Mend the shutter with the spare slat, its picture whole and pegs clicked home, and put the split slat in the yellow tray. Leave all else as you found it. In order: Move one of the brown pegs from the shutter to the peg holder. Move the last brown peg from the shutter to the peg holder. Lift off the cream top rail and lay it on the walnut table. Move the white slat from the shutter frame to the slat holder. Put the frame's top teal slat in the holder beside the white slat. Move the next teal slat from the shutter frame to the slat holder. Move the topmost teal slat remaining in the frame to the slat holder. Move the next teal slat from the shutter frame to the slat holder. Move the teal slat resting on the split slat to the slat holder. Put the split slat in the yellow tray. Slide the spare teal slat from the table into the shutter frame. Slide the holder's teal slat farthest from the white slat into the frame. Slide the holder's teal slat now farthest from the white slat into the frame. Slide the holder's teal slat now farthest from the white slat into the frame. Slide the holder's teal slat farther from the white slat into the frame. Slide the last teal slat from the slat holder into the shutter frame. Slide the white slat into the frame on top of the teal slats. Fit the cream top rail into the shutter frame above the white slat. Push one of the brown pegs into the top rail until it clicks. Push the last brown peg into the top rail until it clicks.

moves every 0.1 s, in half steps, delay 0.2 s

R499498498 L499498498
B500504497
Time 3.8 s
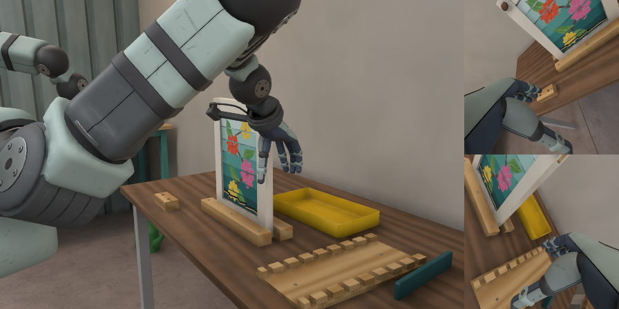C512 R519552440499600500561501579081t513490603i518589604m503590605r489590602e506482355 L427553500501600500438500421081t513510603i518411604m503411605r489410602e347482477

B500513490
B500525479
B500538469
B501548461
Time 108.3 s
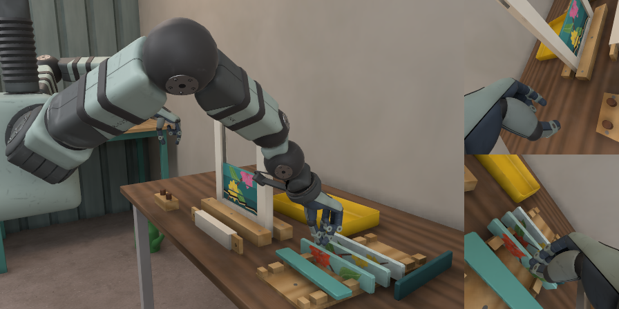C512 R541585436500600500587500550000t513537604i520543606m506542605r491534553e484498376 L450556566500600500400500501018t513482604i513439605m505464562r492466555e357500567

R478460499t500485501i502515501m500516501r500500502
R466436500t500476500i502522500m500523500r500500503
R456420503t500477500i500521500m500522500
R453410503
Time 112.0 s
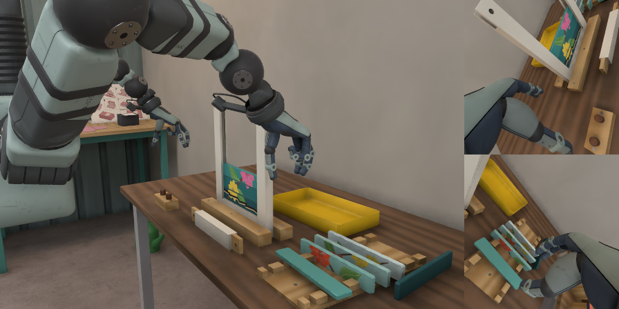C512 R524547422500600500587500550046t513510604i520568606m506569605r491534555e469485353 L452556551500600500400500501081t513510603i519414605m505410606r492466555e359499554

B478440500
B479444500
B481449499
B484457499
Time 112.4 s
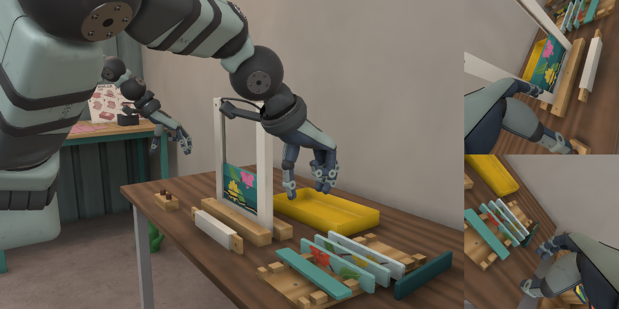C512 R528548395500600500587500550046t513510604i520568606m506569605r491534555e473485327 L456556524500600500400500502081t513510603i519414605m505410606r492466555e363500528

B487466499
B491478500
B496490500
hold
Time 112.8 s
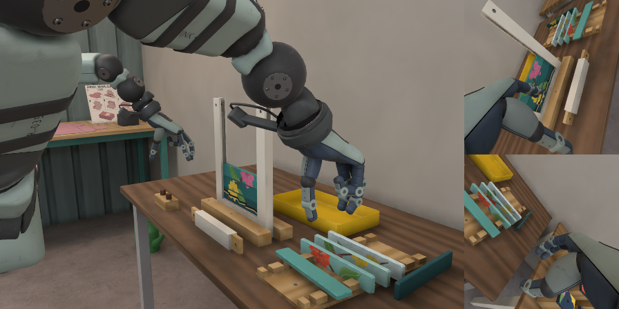C512 R531548376500600500587500549046t513510604i520568606m506569605r491534555e476485307 L460556505500600500400500502081t513510603i519414605m505410606r492466555e367499508

hold
hold
hold
hold
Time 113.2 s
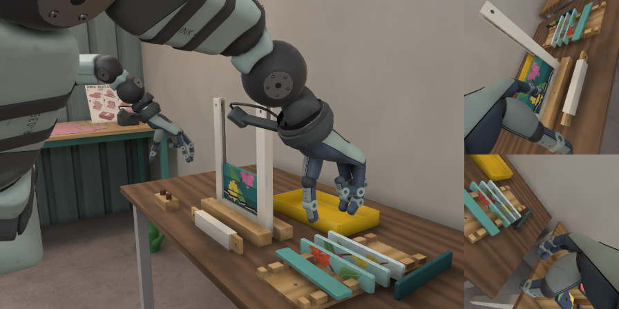C512 R531548376500600499587500549046t513510604i520568606m506569605r491534555e476485305 L460557505500600499400500502081t513510603i519414605m505410606r492466555e367500505

hold
hold
hold
L516500485500496500500t500493501i501501500m500504500
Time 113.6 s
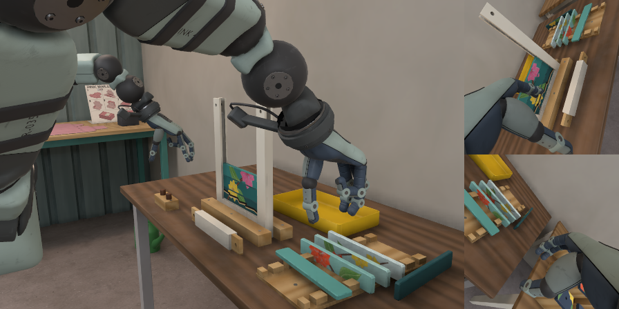C512 R531548375500600500587500549046t513510604i520568606m506569605r491534555e476485304 L460556504500600500400500502081t513510603i519414605m505410606r492466555e367500505

L536504467500492500500t500489501i501505500m500507500
L558506448500488500500t500487501i500507500m500510500
L573508437500486500500t500488500i500506499m500511500
L580510430501484498500t500495500m500511500
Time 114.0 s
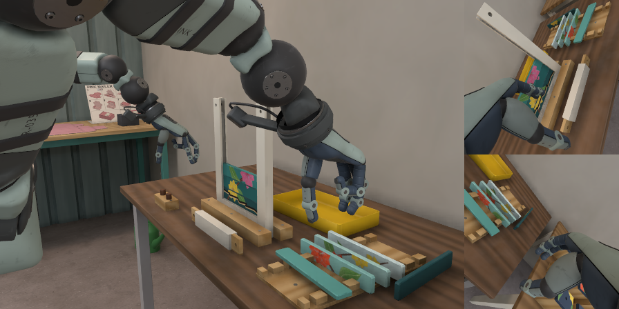C512 R531547375500600500587500549046t513510604i520568606m506569605r491534555e476485304 L465557500500600500400500498073t513502604i520420607m505415606r492466555e371496505

L583510429501484498500t500495500i500504499m500510500
L582510431501484498500t500496500i500502500m500505500
L580510430500484500500i500503500m500504500
L580510430500484500500i500503500e608490450
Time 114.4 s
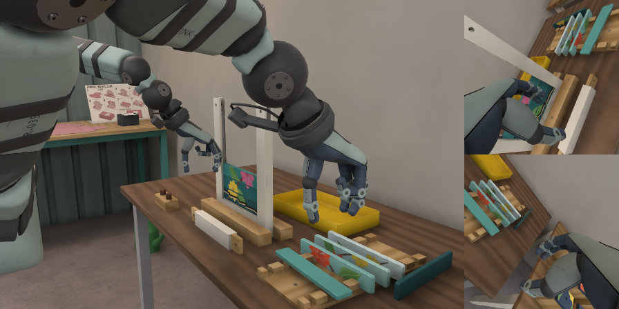C512 R531548375500600500587500549046t513510604i520568606m506569605r491534555e476485304 L483560486500600500401500486055t513494605i520426606m505428606r492466555e392486499

L580510430501484498500
L581510433501484498500t500499500i500499500
L582510431500484497500t500493500i500501500m500503499r500500499
L580510430498484499500t499500500i500502500m500500499r500499500
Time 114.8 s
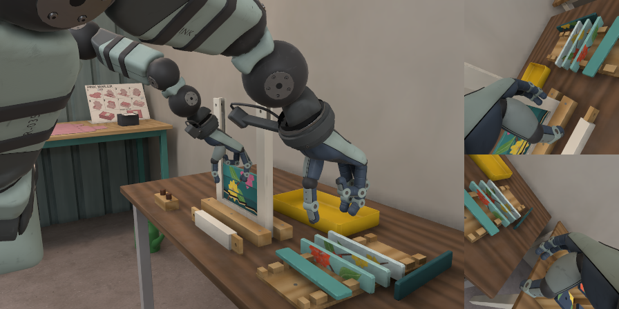C512 R531548375500600500587500549046t513510604i520568606m506569605r491534555e476485304 L500562470499600500403499475049t513491604i520429606m505430606r492466555e415483488

L579514432500484500500t500501500m500499500r500499500
L577526435501484498500r500500501
L568542440501486498500
L550564455501490498500t500501500
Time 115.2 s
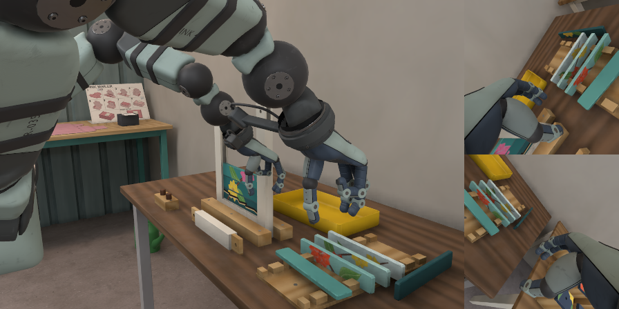C512 R531548375500600500587500549046t513510604i520568606m506569605r491534555e476485304 L518565455499600500407499463047t513490605i520430606m505431605r492466555e435486471

L533578472501494498500
L517572487
L504552495498498499500
L498526499
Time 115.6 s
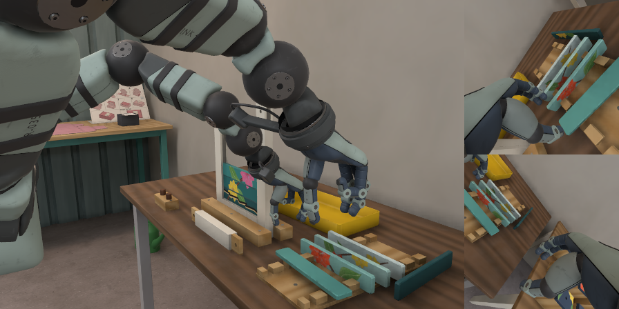C512 R531548375500600500587500549046t513510604i520568606m506569605r491534555e476485304 L529580446499600500410499457048t513491605i520430606m505430605r492466556e448498457

hold
hold
hold
hold
hold
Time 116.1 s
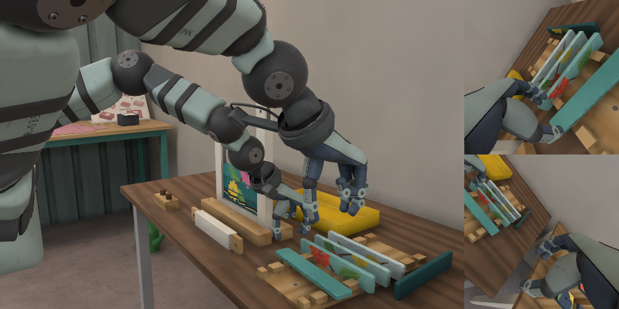C512 R531548375500600500587500549046t513510604i520568606m506569605r491534555e476485304 L529585446499600499410499456048t513491605i520430606m505430605r492466556e450503456

L495498504
hold
L496498505
hold
hold
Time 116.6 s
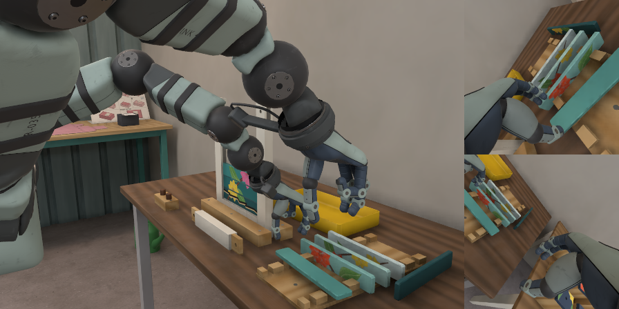C512 R531548375500600500587500549046t513510604i520568606m506569605r491534555e476485304 L529585446499600499410499456048t513491605i520430606m505430605r492466556e450502457

hold
L500516493
L503534490
L503544492
L501546498
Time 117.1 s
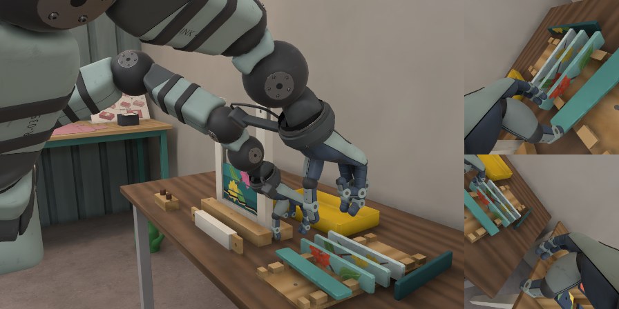C512 R531548375500600500587500549046t513510604i520568606m506569605r491534555e476485304 L529586446499600499410499456048t513491605i520430606m505430605r492466556e451503456

L497542500
L497534500
L497520500
hold
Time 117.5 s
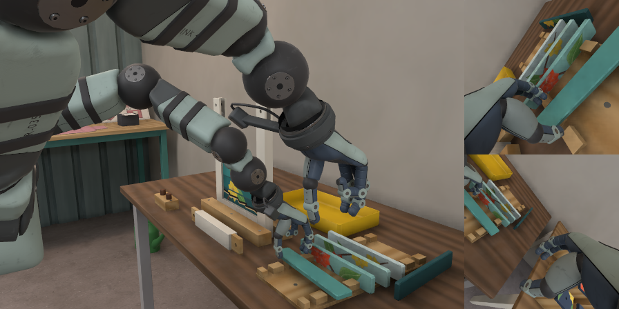C512 R531548375500600500587500549046t513510604i520568606m506569605r491534555e476485304 L530596445499600499410499456048t513491605i520430606m505430605r492466556e453510455

hold
hold
Lt500496500i500503500m500503500
Lt500495500i500505500m500505500
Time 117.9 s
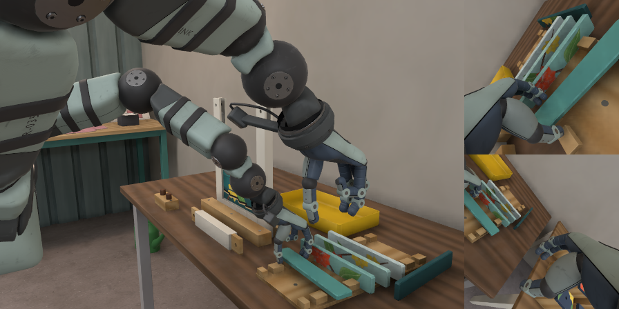C512 R531548375500600500587500549046t513510604i520568606m506569605r491534555e476485304 L530598445500600500410500456047t513491605i519431606m505431605r492466556e453511455

hold
Lt500495500m500505500
Li500505500m500505500
Lt500496500i500505500m500505500
Lt500496500i500505500m500505500
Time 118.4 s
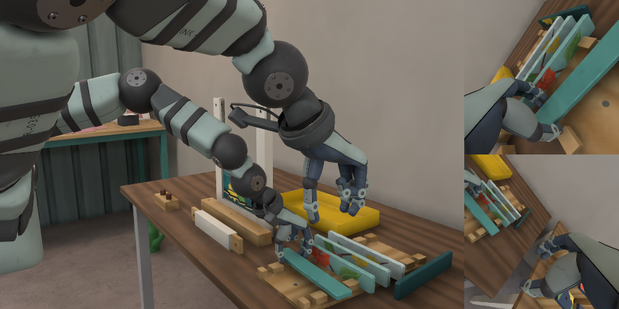C512 R531548375500600500587500549046t513510604i520568606m506569605r491534555e476485304 L530598446500600500410500456041t513488605i520433606m505436605r492466556e453511455

Lt500495500i500506500m500505500
Lt500500499m500499500
Li500507500m500499500
Li500507500
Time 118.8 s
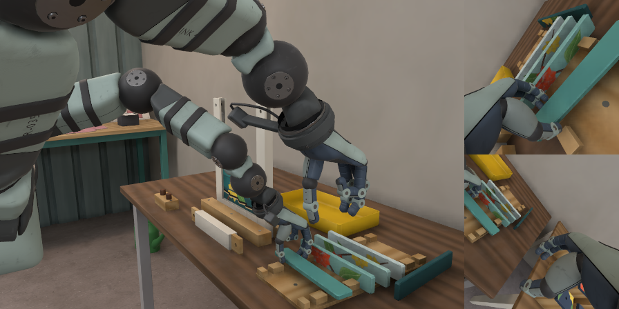C512 R531548375500600500587500549046t513510604i520568606m506569605r491534555e476485304 L530598446500600500410500456035t513486605i520436606m505440606r492466556e453511455

Li500508499
Lt500500501i500509499
Li500507499
Lt500493500i499504499m500504499r500500499
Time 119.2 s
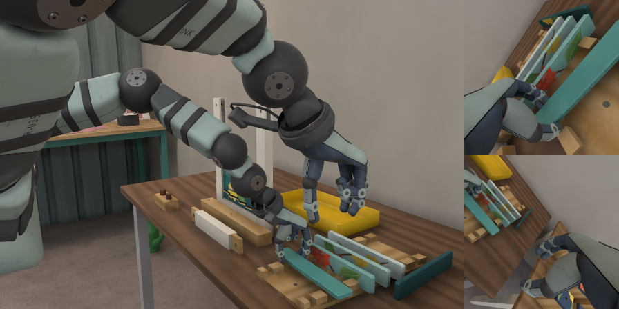C512 R531548375500600500587500549046t513510604i520568606m506569605r491534555e476485304 L530598445500600500410500456034t513487604i520441606m505439606r492466556e453511455

Lt501486498i499507498m500507498r500500497
Lt501481496i498510497m500508497
hold
Li499511497m500507498r500500498
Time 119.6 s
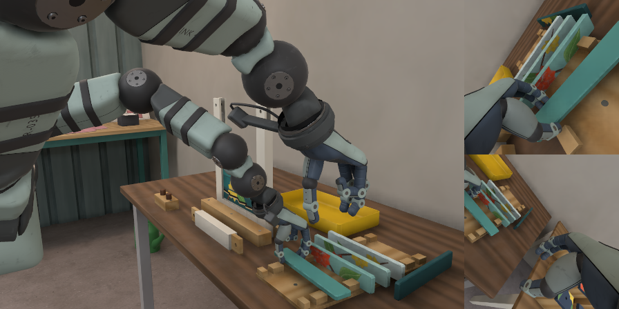C512 R531548375500600500587500549046t513510604i520568606m506569605r491534555e476485304 L530598445499600499410499456032t513486604i520442606m505441605r492466554e454511455

Lr500500498
Lr500500498
hold
Lt502482496r500500498
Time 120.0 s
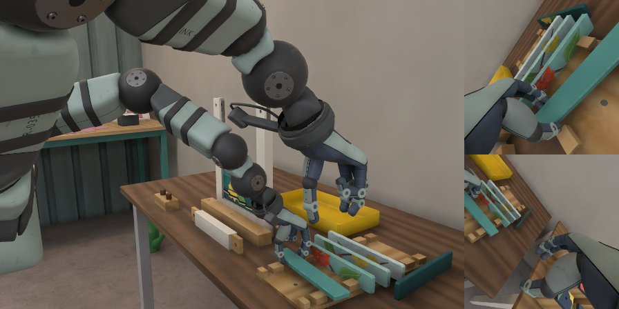C512 R531548375500600500587500549046t513510604i520568606m506569605r491534555e476485304 L530598445499600499410499456031t512485604i521442606m506441605r492466552e453512455

L497498500e499506504
L497486500
L497476500501500498500r500499498
L497470500
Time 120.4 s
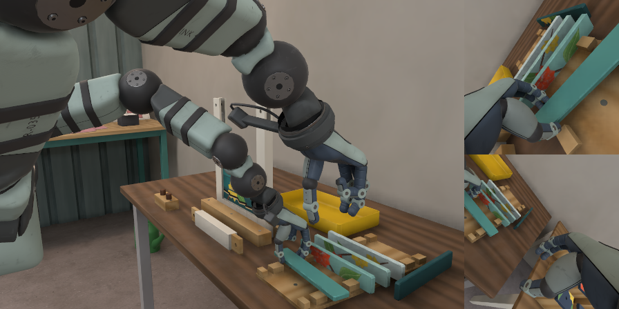C512 R531548375500600500587500549046t513510604i520568606m506569605r491534555e476485304 L530598445499600499410499456031t512485604i521442606m506441605r492466550e453512455

L497476500
L497488500
Lt503481496r500499499
hold
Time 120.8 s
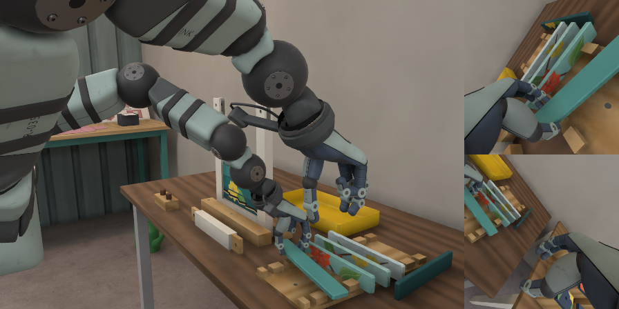C512 R531548375500600500587500549046t513510604i520568606m506569605r491534555e476485304 L530593445500600500410500456031t512485604i521442606m506441605r492465548e453509455

hold
R490494507501498498500 L497474500
R484488515501494498500e506506499 L497448500
R479480522501490498500e511510498 L494428501
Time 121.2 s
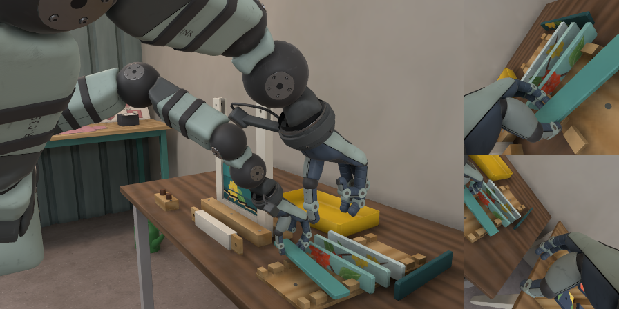C512 R531548375500600500587500549046t513510604i520568606m506569605r491534555e476485304 L530593445499600500410499456031t513485604i521442606m506441605r492464547e452509455

R476478527504488498500e512512497 L493420500497498500500
R471474533504486498500e514514498 L489416502495496504500
R465472539504482498500e516516502 L482416504491492506500
R463470540504482498500e516514505 L471420506487490508500
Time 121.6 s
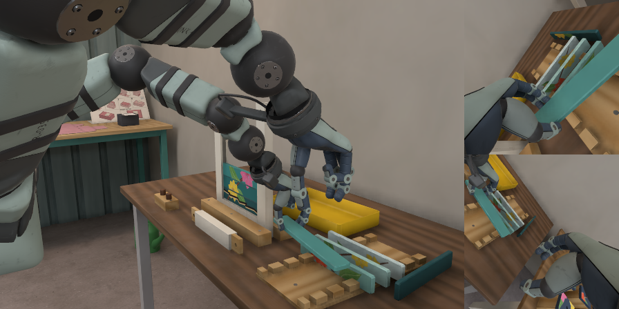C512 R527544380502600502583497556046t513510604i520568606m506569605r491534555e477486304 L529578445499600499411499455031t513485604i521442606m506441605r492464547e449500456

R465468541507482497500e517510507 L463424507485486511500
R464468543507482497500e519510511 L457436508481484513500
R464468543505482496500e519508514 L455448507478482514500
R465468541504482498500e511498515 L454458509479482515500
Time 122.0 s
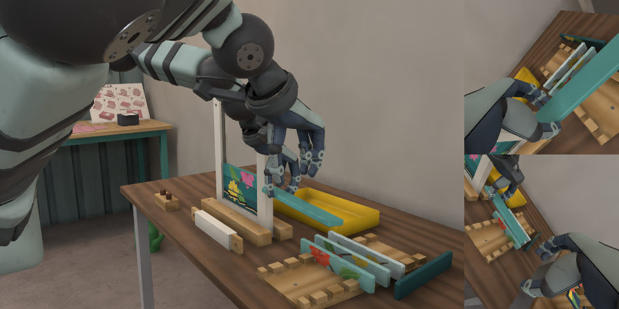C512 R520537389503600506575494566046t513510604i520568606m506569605r491534555e480489304 L523561446493599489415488449031t513485604i521442606m506441605r492464547e443490458

R465468541504482498500 L453460510479482515500
R462468542507482497500 L451462509479482515500
R462468542507482497500 L450462508478482514500
R465468541505482496500 L451462509478482514500
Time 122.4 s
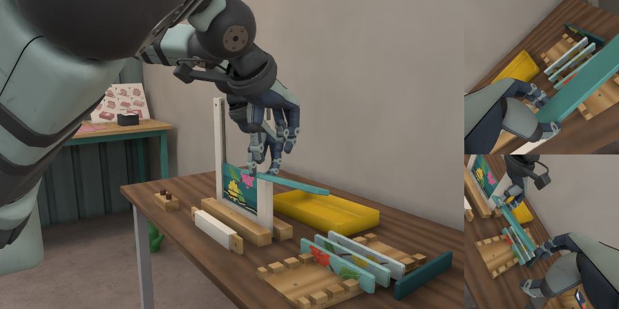C512 R513531398503599510565490575046t513510604i520568606m506569605r491534555e482488307 L513552447485595472425471441031t513485604i521442606m506442605r492464547e438485463

R465468541505482496500 L453462510479482515500
R464468543504482498500 L451462509479482515500
R463470540504482498500 L451462506479482515500e471482516
R463470540507482497500 L451462509478482514500e468480514
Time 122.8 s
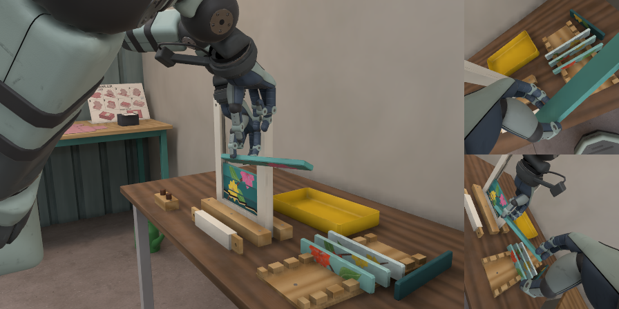C512 R506524407504599514554486583046t513510604i520568606m506569605r491534555e482485311 L503544448481587455437454438031t513485604i521442606m506442605r492464547e432482468

R465468541507482497500 L451462509478482514500e466480513
R464468543505482496500 L451464509479482515500e469484515
R464468543505482496500 L451464509479482515500e469484515
R465470541506482499500 L451464509479482515500e465486514
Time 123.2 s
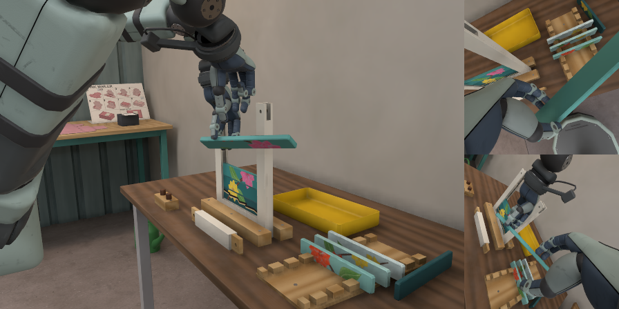C512 R498518416503598519542482589046t513510604i520568606m506569605r491534555e481481315 L493535450479577439451438439031t513485604i521442606m506442605r492464547e424478472

R465470541506482499500 L450462508478482514500e464488516
R463470540505482496500 L451462506478482514500e462488515
R463468540505482496500 L451464506479482515500e464490516
R463468540505482496500 L451462506479482515500e467494515
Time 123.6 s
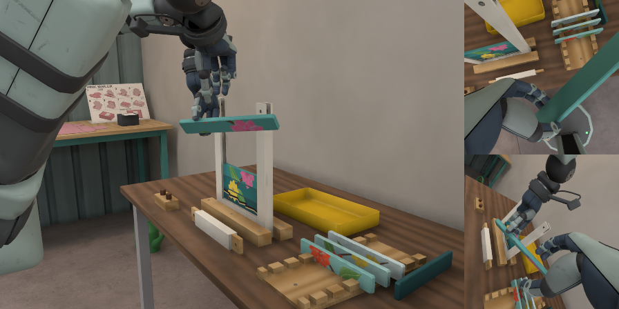C512 R491512425502597523529478593046t513510604i520568606m506569605r491534555e481478320 L483527451481564425466424444031t513485604i521442606m506442605r492464547e416474476

R466470540507482497500 L451464506479482515500e464494516
R467472538506482499500 L451464506478482514500i498510498e459494515
R469472537504484498500 L451462506478482514500
R471474533504486498500 L449464505479482515500
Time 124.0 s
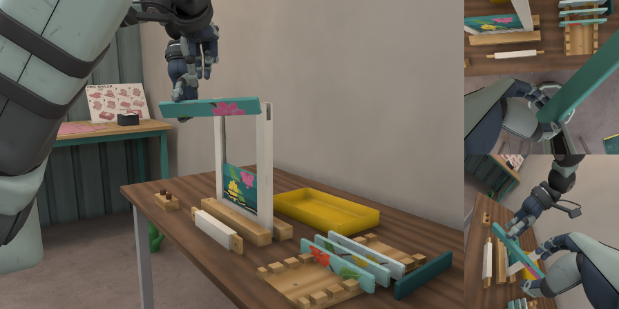C512 R484505434501596527516473595046t513510604i520568606m506569605r491534555e481475326 L473519452486550414482414453031t513485604i521442606m506442605r492464547e408472480

R476478527504488498500 L452466505481484513500
R481484519504490498500 L460472503483486510500e463498513
R486490512503494500500 L470478503487490508500
R494494505 L483488500494494505500
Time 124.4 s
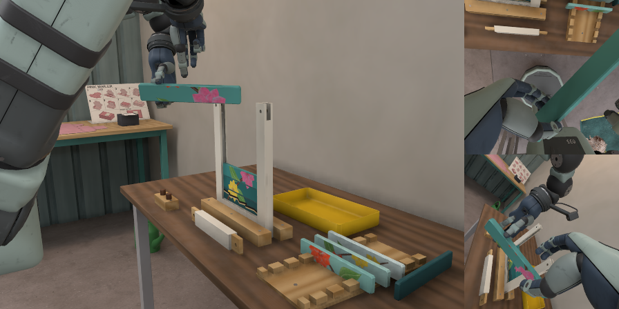C512 R478500440500596529506471596046t513510604i520568606m506569605r491534555e480473332 L463511454493535406496406465031t514485604i520441606m506442605r492464547e399472483

hold
L498498496
hold
B500501500
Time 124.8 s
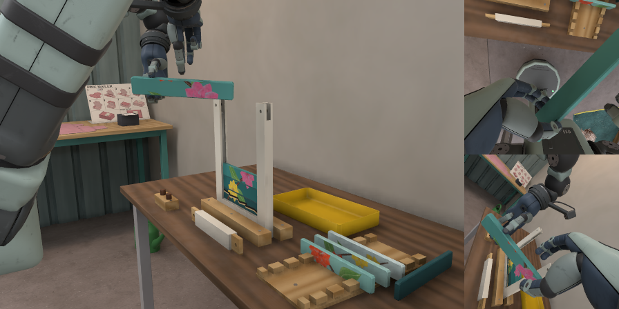C512 R477499442499595530504470595046t513510604i520568606m506569605r491534555e480472334 L460509454496531405501405469031t514485604i520441606m506442605r492464547e395472485

L498500499 B502507500
B507517500
B512530500
Lt500481495 B516542501
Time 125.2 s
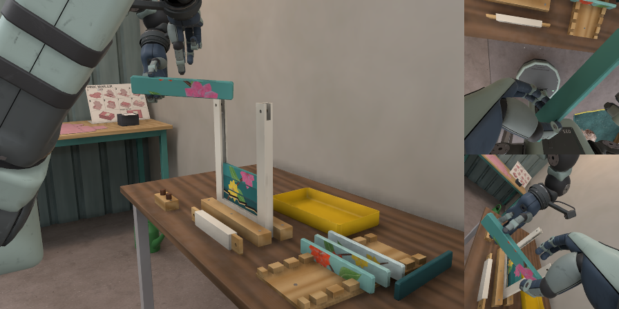C512 R477499442499595530504470595046t513510604i520568606m506569605r491534555e480472335 L460508455496531405501405469031t514485604i520441606m506442605r492464547e394472486

B518551501
B521556501
R494496498 B522559501
B522559501
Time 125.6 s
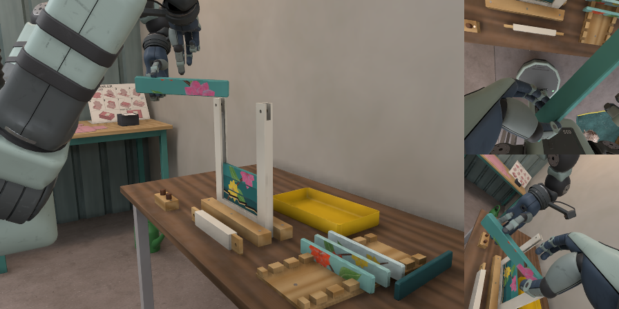C512 R474500464499595530504470595046t513510604i520568606m506569605r491534555e478472353 L457509476496531405501405469031t513484604i520441606m506441605r492464547e392472503

B520556501
B518550501
B516542501
B512532500
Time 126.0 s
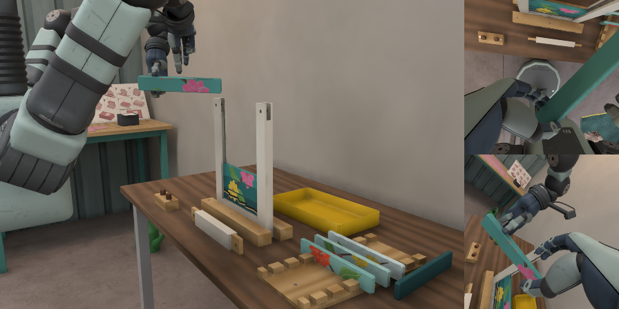C512 R469499490499595530504470595046t513510604i520568606m506569605r491534555e473472379 L452509502496530405501405470031t513484604i520441606m506441605r492464547e387472529

B507520500
hold
hold
hold
